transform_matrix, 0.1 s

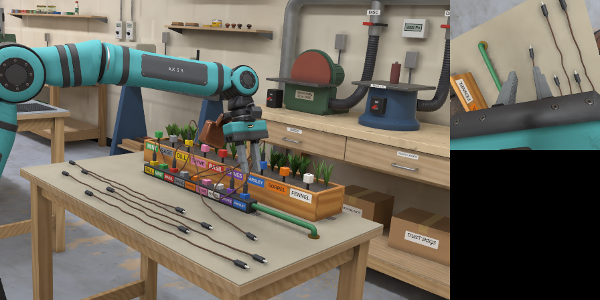R 699 -403 174, -12 -33 -94, -93 35 -1, 29. Camera -398 -1068 505, 81 55 -22, 57 -82 6
matrix: -0.335 -0.935 -0.118 0.699 -0.876 0.355 -0.326 -0.403 0.346 -0.006 -0.938 0.174; gripper: 0.029

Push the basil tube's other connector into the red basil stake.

matrix: -0.324 -0.938 -0.126 0.697 -0.876 0.348 -0.334 -0.409 0.357 0.002 -0.934 0.146
